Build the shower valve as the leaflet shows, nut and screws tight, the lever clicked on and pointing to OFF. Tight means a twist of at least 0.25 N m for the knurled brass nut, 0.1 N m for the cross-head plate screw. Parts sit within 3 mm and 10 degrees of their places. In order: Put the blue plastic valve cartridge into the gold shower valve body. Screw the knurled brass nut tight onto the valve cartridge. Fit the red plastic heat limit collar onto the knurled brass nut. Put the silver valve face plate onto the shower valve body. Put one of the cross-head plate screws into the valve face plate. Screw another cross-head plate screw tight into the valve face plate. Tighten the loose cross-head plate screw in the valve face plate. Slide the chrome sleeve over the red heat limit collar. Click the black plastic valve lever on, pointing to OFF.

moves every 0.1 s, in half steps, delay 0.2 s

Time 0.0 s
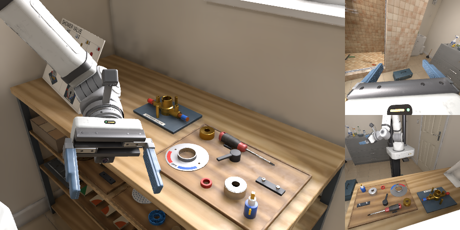C532 R480588334530523407411472464110e407501371

hold
B504500496
B513500487
B525499473
B535499459
R502500501 B540499450
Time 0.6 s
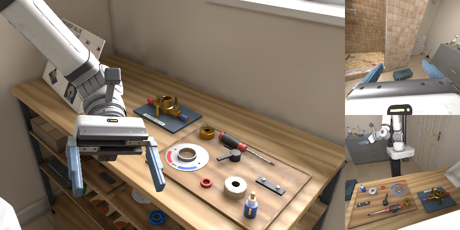C532 R482588336529523407410472465110e409501373

R499500497 B540499445
B536498446
B526498455
B513497470
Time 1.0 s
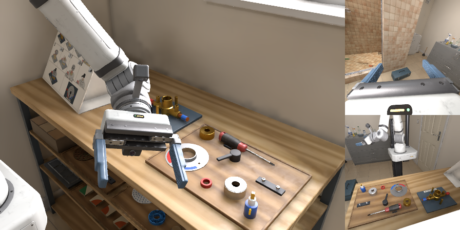C532 R490588338520523405408472474110e420501382

R496498499
R498498500
hold
hold
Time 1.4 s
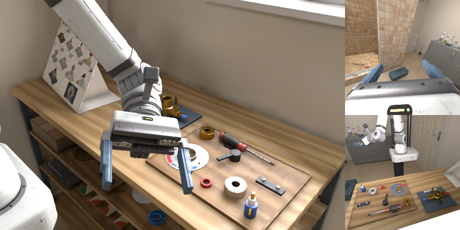C532 R490588336514523404406472480110e425501385

hold
hold
R519514515505492505460 B500500500
R540530531512480511500
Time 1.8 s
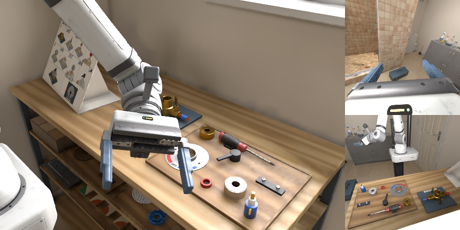C532 R491588336514523404406472480110e425501385

R553542542524466520500
R556546547533454525500
R557548552536446528500
R560550556536440530500
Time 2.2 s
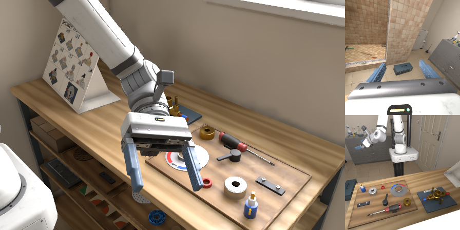C532 R499595343527536411415466460088e425502386

R565550560534434529500
R565550562532432527500
R562550563530430522500
R562548565528428519500
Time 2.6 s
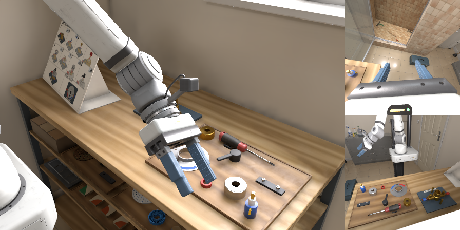C532 R512606355550564441449466421070e420500384

R562548565525426515500
R560546565527426509500
R555542561524430504500
R550534556523434500500
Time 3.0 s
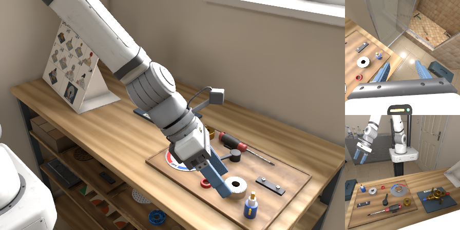C532 R525617369560579484501480402070e425501380

R547528551520440493500
R542530546521446491500
R539526543519454490500
R534524537515462489500
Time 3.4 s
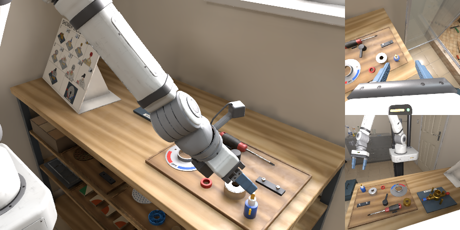C532 R536625382557577529549496413070e442509374

R528522530510474492500
R523518522505486495500
R515510514502494499500
hold
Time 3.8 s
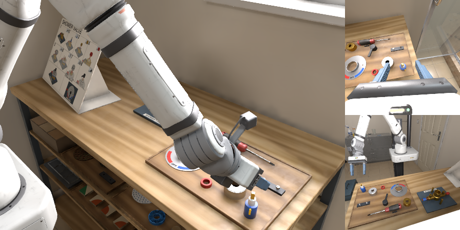C532 R542630388554571545565500424070e451515371

hold
hold
hold
R506518508500500500465
R513540514500498498500
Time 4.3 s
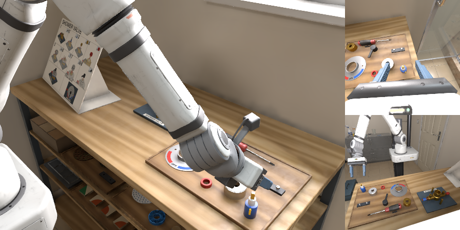C532 R543631389553571547566500425070e453517371

R515558516
R512564511
R505558505500502500500
R501550502
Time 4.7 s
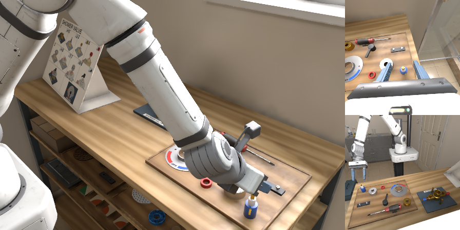C532 R546640392553570547567500425051e461523371

R500538500
R500526500
R500512500
R500504500
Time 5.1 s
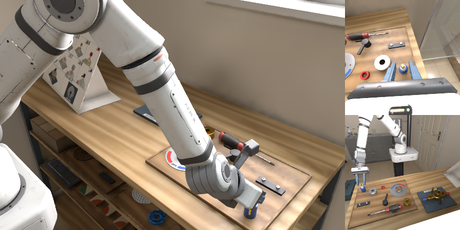C532 R546649392553570547566500425035e466528371

hold
hold
R498500500500500500465
hold
hold
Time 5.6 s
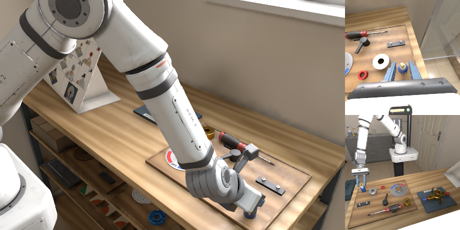C532 R546651392553570547566500425035e467529371

hold
hold
hold
R500494500
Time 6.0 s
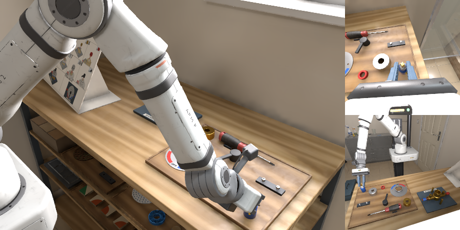C532 R546651392553570547566500425017e467529371

R500474500
R497450505
R483438535498498500500
R468442570498496501500
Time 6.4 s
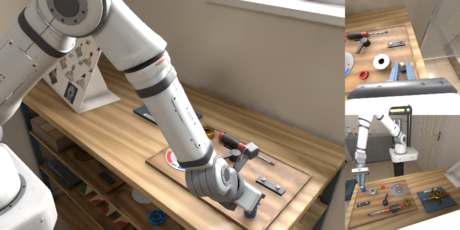C532 R546649392553570547566500425016e466528371

R455454596496500509500
R451466605495506513500
R448474609492510515500
R447478610491510512500
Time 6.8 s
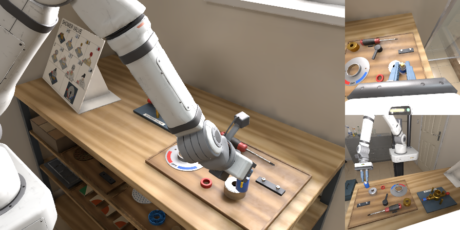C532 R540637405551573546566500425016e456518379

R447480610491510510500
R447482610494510507500
R447482610495510505500
R450484609495510503500
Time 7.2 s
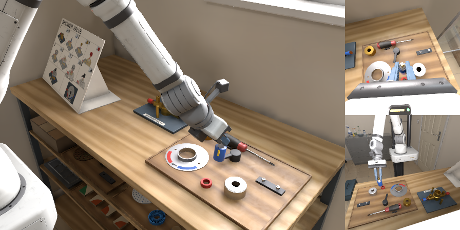C532 R529632428548580537560500420016e445511393

R454482602496510501500
R456486594498510500500
R458484594499510498500
R456482602500512494500
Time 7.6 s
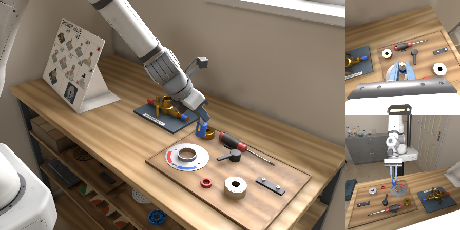C532 R517628454550582529553498415016e435509406

R452480609502514492500
R451480611504514491500
R453480612507516489500
R454482610509516490500
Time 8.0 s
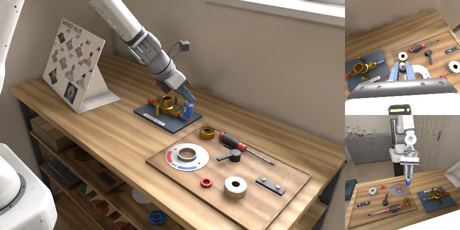C532 R509625473555580524546495411016e430509414

R455486604511514490500
R460492593511512490500
R465498582508508492500
R469506573505504495500
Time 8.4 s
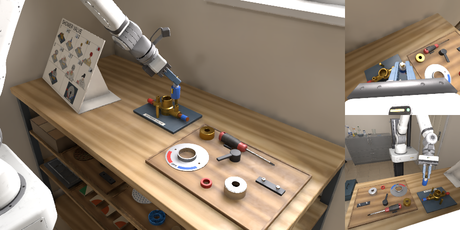C532 R498621498564573522534498406016e423514429

R476516556503500497500
R485530533
R492534515500498500500
R497528503
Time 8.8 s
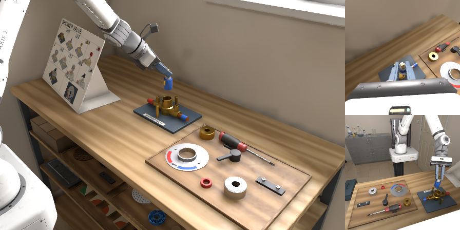C532 R492623511568570522531500405016e422518436

R500518500
hold
hold
hold
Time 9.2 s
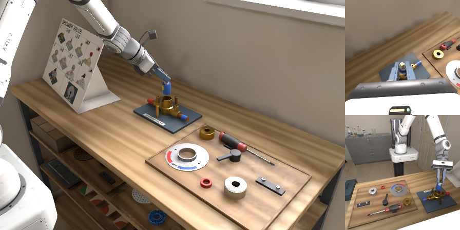C532 R491629513567570523532500405016e423521440

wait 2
R500502502
R499504504
R500506506
R500508506
